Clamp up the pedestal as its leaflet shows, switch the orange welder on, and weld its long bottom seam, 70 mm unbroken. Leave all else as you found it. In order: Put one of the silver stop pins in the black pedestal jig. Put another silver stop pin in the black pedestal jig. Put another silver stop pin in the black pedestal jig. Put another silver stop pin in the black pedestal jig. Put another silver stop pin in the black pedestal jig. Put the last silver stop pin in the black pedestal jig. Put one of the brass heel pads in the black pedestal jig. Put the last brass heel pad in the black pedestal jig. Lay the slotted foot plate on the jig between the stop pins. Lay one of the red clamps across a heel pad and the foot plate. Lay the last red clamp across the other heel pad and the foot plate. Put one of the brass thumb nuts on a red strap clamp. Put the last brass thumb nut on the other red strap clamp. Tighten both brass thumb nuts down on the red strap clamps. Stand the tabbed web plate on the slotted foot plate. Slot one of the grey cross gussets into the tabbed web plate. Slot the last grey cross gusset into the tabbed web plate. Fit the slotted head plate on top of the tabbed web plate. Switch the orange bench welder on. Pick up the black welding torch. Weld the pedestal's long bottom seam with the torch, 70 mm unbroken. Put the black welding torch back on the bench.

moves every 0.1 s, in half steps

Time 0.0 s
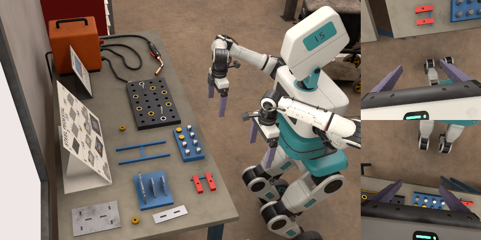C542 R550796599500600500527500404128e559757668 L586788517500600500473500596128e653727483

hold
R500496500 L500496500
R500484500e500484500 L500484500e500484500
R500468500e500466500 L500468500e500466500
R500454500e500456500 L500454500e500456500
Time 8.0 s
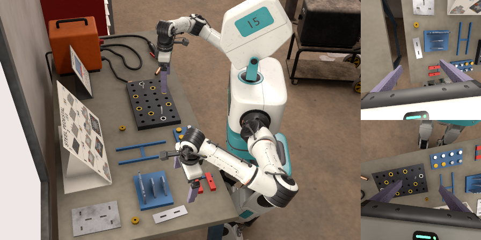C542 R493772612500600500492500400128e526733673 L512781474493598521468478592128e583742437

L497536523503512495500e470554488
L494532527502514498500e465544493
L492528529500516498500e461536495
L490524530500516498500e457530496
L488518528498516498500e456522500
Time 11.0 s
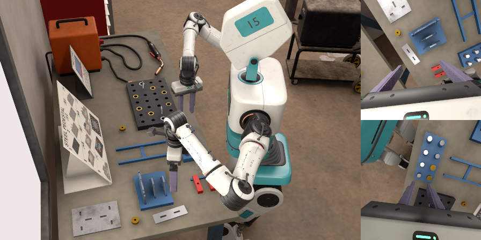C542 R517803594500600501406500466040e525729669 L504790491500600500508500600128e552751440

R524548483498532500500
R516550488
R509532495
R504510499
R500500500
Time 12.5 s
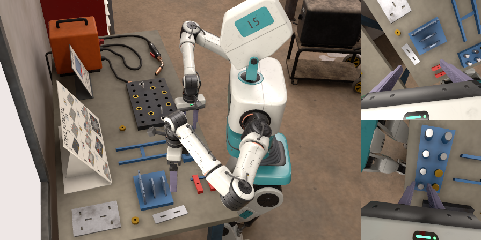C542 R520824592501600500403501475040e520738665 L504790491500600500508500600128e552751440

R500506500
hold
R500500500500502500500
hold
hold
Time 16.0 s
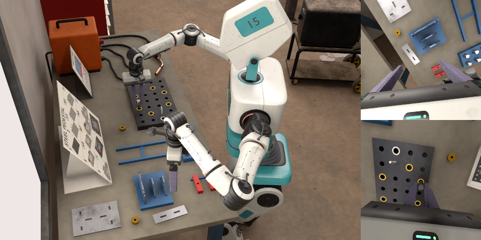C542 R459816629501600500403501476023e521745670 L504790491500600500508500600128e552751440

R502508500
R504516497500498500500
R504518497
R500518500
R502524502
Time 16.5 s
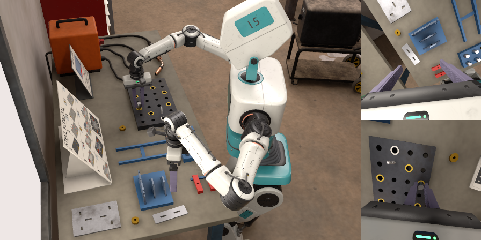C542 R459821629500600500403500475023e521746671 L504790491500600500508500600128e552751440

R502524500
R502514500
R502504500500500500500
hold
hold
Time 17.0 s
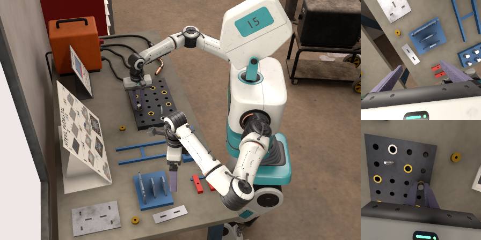C542 R459824629500600500403500475023e521748671 L504790491500600500508500600128e552751440

R502500500500500498517
hold
hold
hold
R500500500
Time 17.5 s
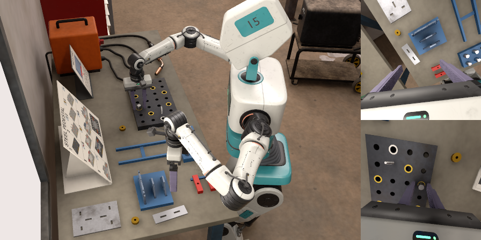C542 R459824629500600500403500475040e521748671 L504790491500600500508500600128e552751440

hold
R500480500
R502444498
R518428485
R546442465
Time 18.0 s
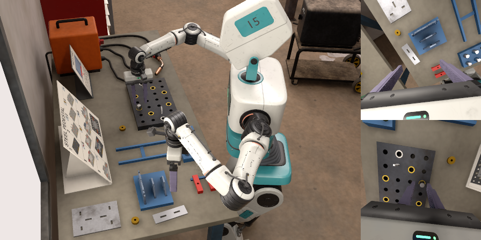C542 R462812627500600500403500475040e522744671 L504790491500600500508500600128e552751440

R570466450
R583486442e512478510
R586498437e509480505
R586500435
R588500435
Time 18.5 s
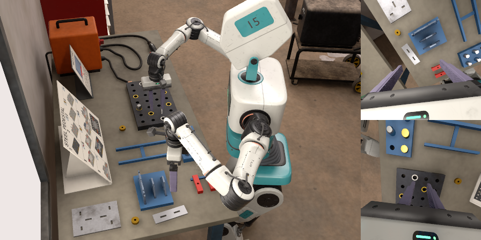C542 R484809610500600500403500475040e525738673 L504790491500600500508500600128e552751440

R588500435
R586502435
R586500435
R588500437e488478461
R588500437
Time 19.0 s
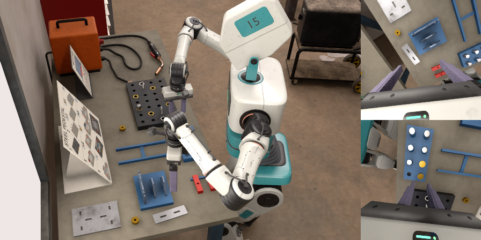C542 R508810592500600500403500475040e522733666 L504790491500600500508500600128e552751440

R582506440
R575514443
R558530455
R533552475
R513558492
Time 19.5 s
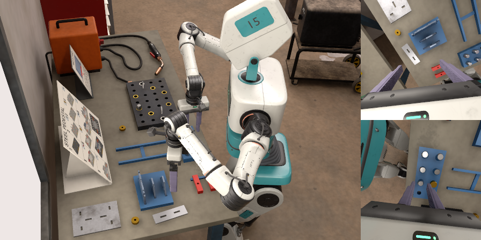C542 R523818580500600500403500475040e517733653 L504790491500600500508500600128e552751440

R504550497
R500534500
hold
R500502500
hold
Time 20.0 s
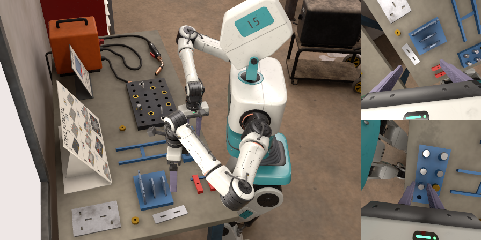C542 R523824580501600500403501475040e516737652 L504790491500600500508500600128e552751440

hold
R500500500500500500470
hold
hold
hold
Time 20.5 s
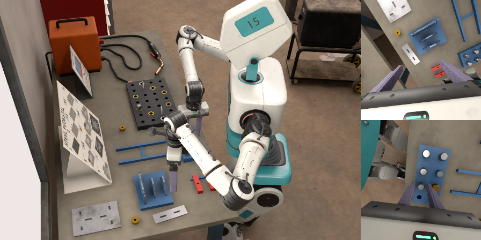C542 R523824580501600500403500475037e516737652 L504790491500600500508500600128e552751440

hold
hold
hold
hold
R500480500
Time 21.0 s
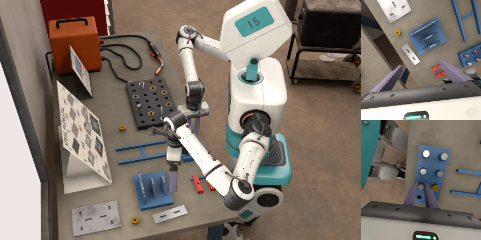C542 R523824580501600500403501475023e516737652 L504790491500600500508500600128e552751440

R498444500
R493422507
R482420517e522460525
R465438535
R445464556
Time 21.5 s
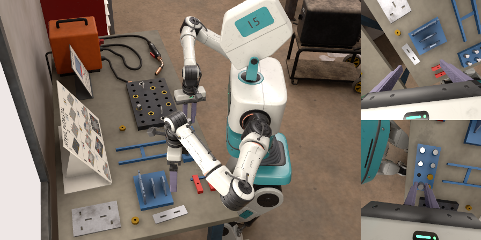C542 R518806586500600499403500475023e520729659 L504790491500600500508500600128e552751440

R431486570
R426496575
R425500573
R425500573
R424500575
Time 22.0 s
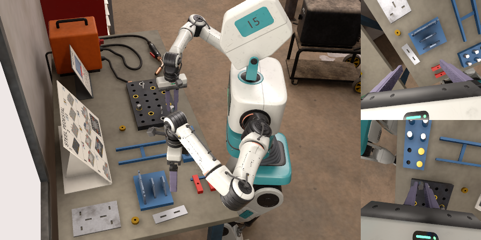C542 R498805606501600499403501475023e526735675 L504790491500600500508500600128e552751440

R424500575e519508532
R426500575
R425498573 L500500500
R426500575
R426500575
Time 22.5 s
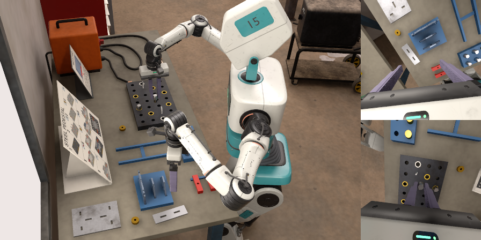C542 R478805628501600499403501475023e530738681 L504790491500600500508500600128e552751440

R426500575
R424498573
R425500571503500504500
R427504571
R438512561
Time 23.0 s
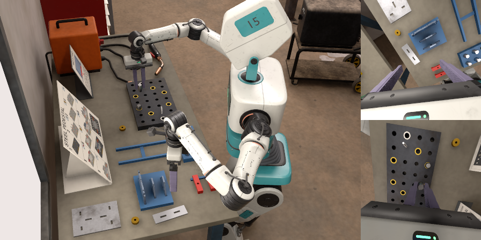C542 R458805649501600500403501475023e527742679 L504790491500600500508500600128e552751440

R454526545
R469540525
R485552508
R496544501
R502520500
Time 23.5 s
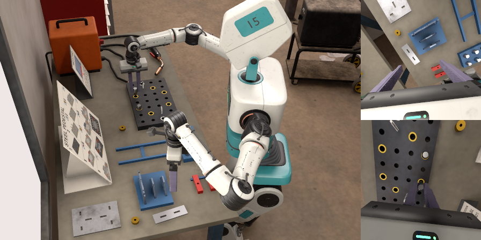C542 R453816654500600500403500475023e524747676 L504790491500600500508500600128e552751440

hold
R500498498
hold
R500506500
R500514500
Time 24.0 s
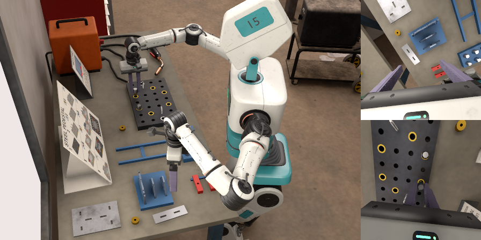C542 R453817653500600500403500475023e524748677 L504790491500600500508500600128e552751440

R500518500
R500518500
R500520498
R500524500e498502498
R500520500
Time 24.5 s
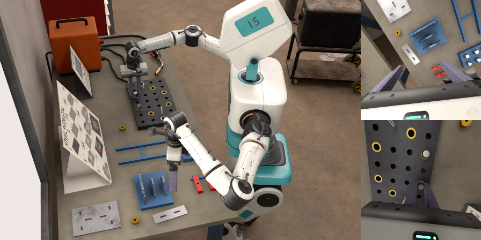C542 R453823653500600500403500475023e524750677 L504790491500600500508500600128e552751440

R500508500498500500500
hold
hold
R500502500500500500517
hold
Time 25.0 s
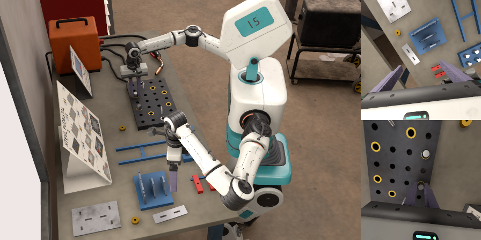C542 R453823653500600500403500475023e524750677 L504790491500600500508500600128e552751440

hold
hold
hold
hold
R502480500
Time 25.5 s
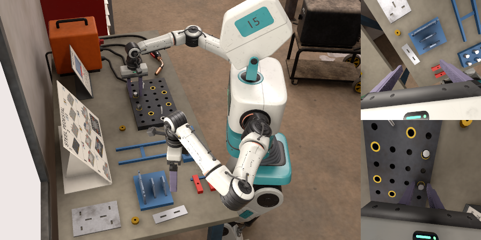C542 R453823653500600500403500475040e524750677 L504790491500600500508500600128e552751440

R502444498
R514428484
R535442459
R554466440
R565486428
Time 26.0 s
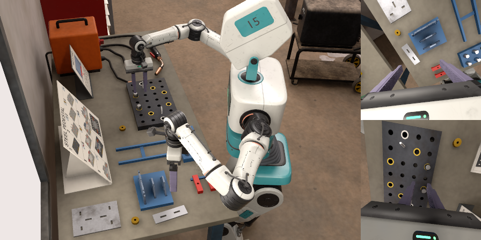C542 R462810643499600500403499475040e527743679 L504790491500600500508500600128e552751440

R570496423
R570500421500502498500
R570502421
R571502419
R571500419e492484483
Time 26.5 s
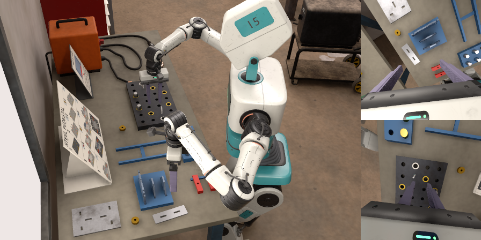C542 R481810621499600500403499476040e528741680 L504790491500600500508500600128e552751440

R571498419e489482477
R572500421e486486472
R570500421
R570500421
R571500419
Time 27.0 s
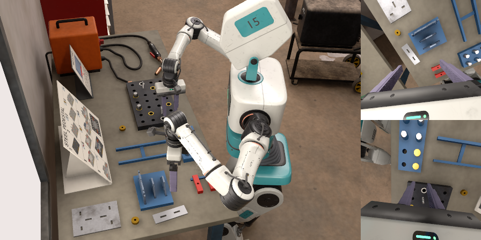C542 R500810599499600500403499476040e524736671 L504790491500600500508500600128e552751440

R572500421
R570500421
R570500421
R570500421e483480426
R566506426
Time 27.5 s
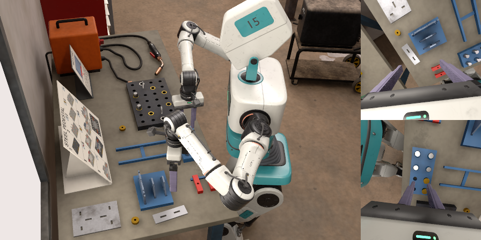C542 R518810577499600500403500476040e518732653 L504790491500600500508500600128e552751440

R560516435
R544532451
R522550473
R509558491
R502550498
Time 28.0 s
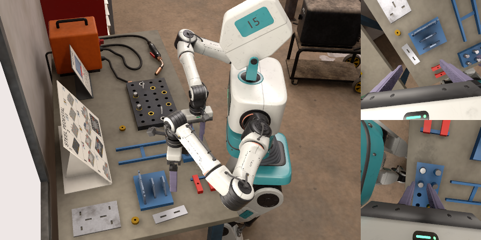C542 R526821568500600500403500476040e514735640 L504790491500600500508500600128e552751440

R500532500
R500514500
hold
hold
hold
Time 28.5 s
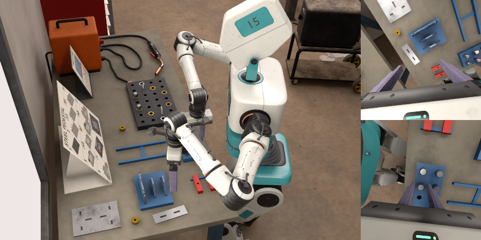C542 R526824568500600500403500476040e513737639 L504790491500600500508500600128e552751440

R500498500500500500470
hold
hold
hold
hold
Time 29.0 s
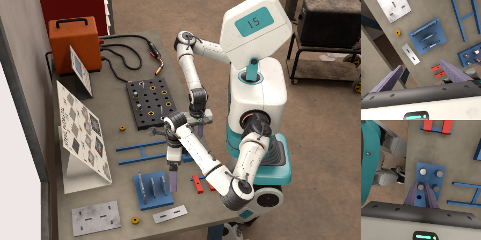C542 R526824568500600500403500476023e513737639 L504790491500600500508500600128e552751440

hold
hold
hold
R498482500
R498448500
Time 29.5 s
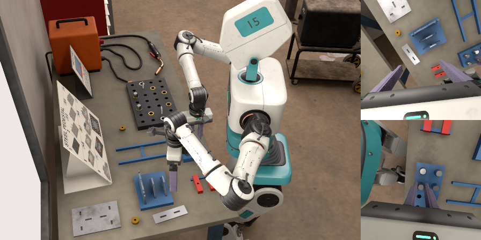C542 R526821568500600500403500476023e514737639 L504790491500600500508500600128e552751440

R488430512
R468440533
R448460550
R434482562
R429496569e515504566
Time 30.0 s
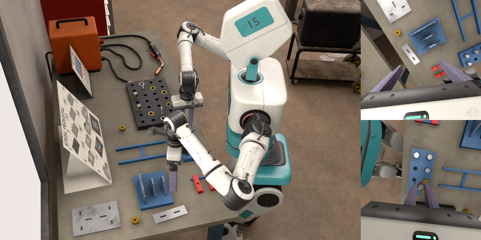C542 R514810580500600499403500476023e517733653 L504790491500600500508500600128e552751440

R429500571
R427498569
R427500569
R429500569
R429500569
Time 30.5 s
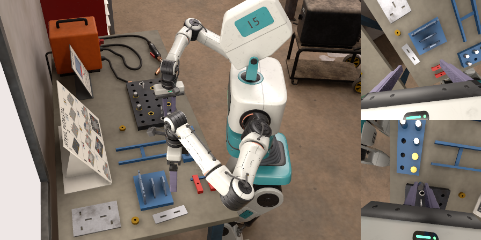C542 R495809599500600499403500476023e522736668 L504790491500600500508500600128e552751440

R429500569
R427500569
R431502566502498502500
R438508561
R452518545
